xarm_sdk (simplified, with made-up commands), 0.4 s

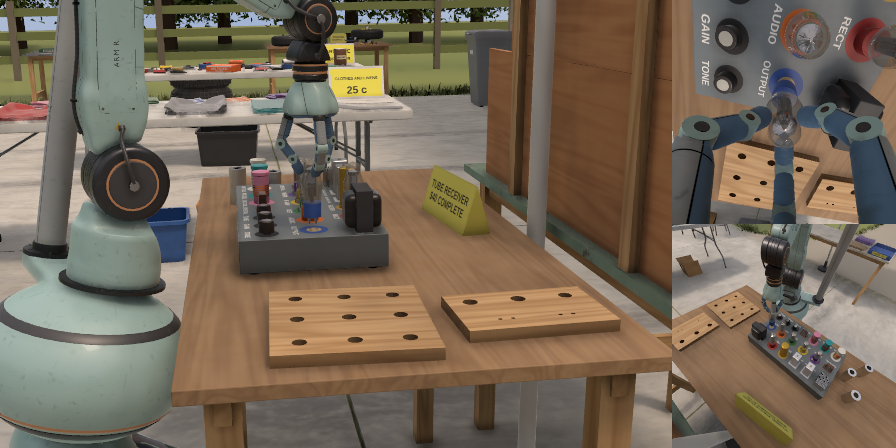R 286 -25 179, -1 0 -100, 77 -63 -1, 25, tips 0 -20 146, 18 11 146, -18 10 146. Base. Camera -421 -1279 459, 50 83 -26, 85 -52 -2
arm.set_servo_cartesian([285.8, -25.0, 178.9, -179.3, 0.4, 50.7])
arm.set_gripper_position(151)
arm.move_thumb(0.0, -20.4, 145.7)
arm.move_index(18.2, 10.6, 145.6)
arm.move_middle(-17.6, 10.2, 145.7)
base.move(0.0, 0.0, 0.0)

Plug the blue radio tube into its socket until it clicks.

arm.set_servo_cartesian([287.5, -27.1, 172.3, -179.7, 0.2, 51.2])
arm.set_gripper_position(62)
arm.move_thumb(0.0, -9.5, 140.8)
arm.move_index(3.6, 2.4, 138.5)
arm.move_middle(-3.3, 2.1, 138.7)
base.move(0.1, 0.2, 0.0)
